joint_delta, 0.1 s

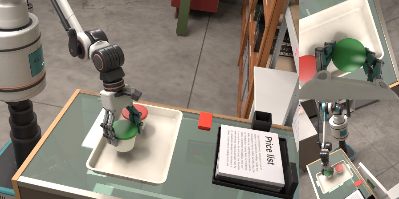R joints 36 57 129 0 71 -1, 702 -493 1010, 26 -19 -95, -58 -81 0, 88. Torso joints 257. Camera 935 -1333 1771, -15 80 -58, 97 22 5

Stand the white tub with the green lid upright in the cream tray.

R500521518501496500499
